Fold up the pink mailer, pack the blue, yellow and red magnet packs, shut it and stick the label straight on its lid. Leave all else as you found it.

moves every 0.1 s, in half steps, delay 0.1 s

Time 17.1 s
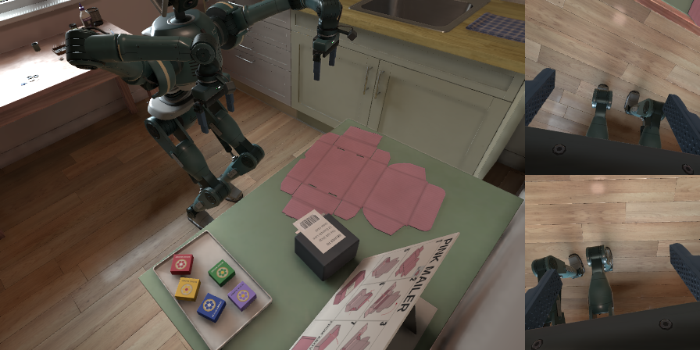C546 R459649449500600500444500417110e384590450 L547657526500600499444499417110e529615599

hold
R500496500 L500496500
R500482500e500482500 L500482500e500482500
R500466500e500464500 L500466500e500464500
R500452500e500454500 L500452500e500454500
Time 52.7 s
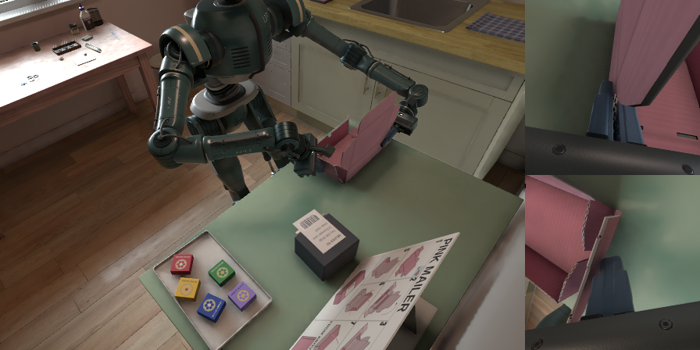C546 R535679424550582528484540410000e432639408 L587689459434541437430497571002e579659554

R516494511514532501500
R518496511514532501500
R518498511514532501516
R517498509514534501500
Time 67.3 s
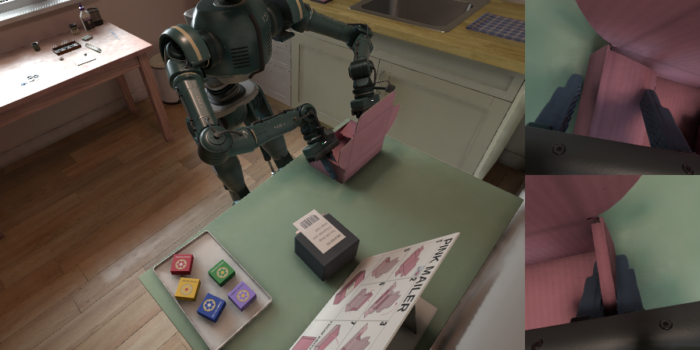C546 R548695431546575453427501431009e460646416 L581686466517584448431472433060e586647568

L504526499518500481500
L506526501517500483485
L506526503515500484500
L507522505513500486484
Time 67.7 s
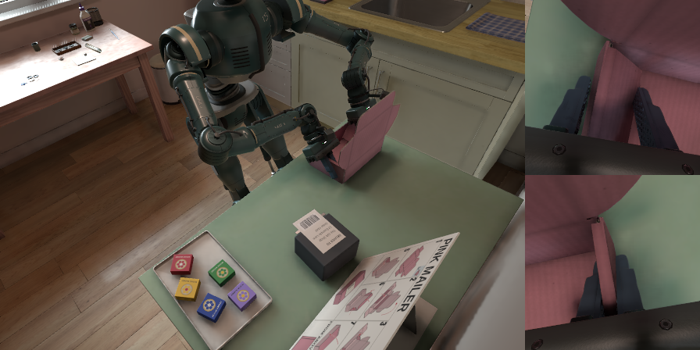C546 R548695431546575453428501431009e460646416 L582692466531586460429493430041e585648561

L509518508510500492500
L510512510504500499475
L510506510
L510506510
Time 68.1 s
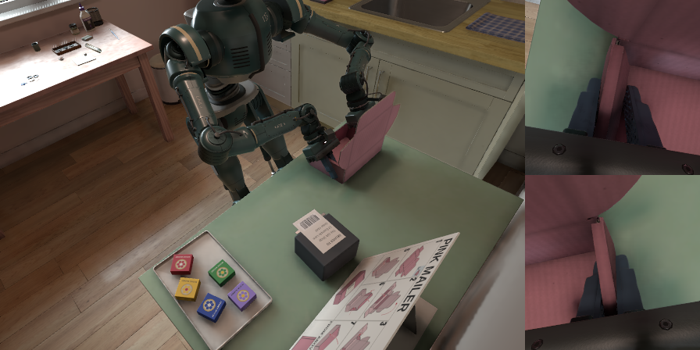C546 R548695431545576453428501431009e460646416 L583694467534587464428499430020e585649559

hold
hold
hold
L500506500
L500506500500500500500
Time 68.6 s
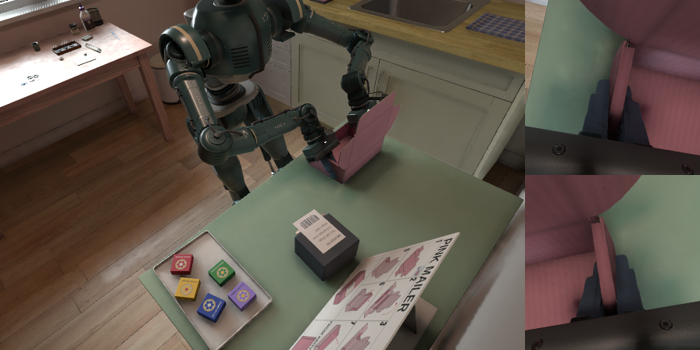C546 R548695431545576453427501431009e460646416 L584694468535587464428500430009e585649560

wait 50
R502506500494498497508 L502512498490500490500e498504512
R502510500 L503516496479500480500e494514523
R502514500 L503524496479500480500e492520523
R502518500 L500532500484500487500
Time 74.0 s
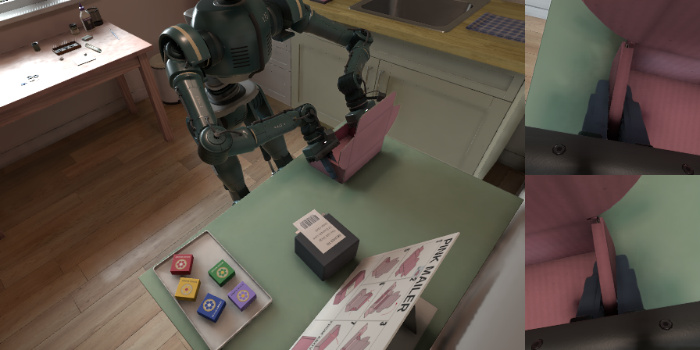C546 R548695431545576453428501431009e460646416 L585694467542580458428500430009e585649562

R502524500 L498532502491500494500
R502526500
R500528500 L495532503502500500500
hold
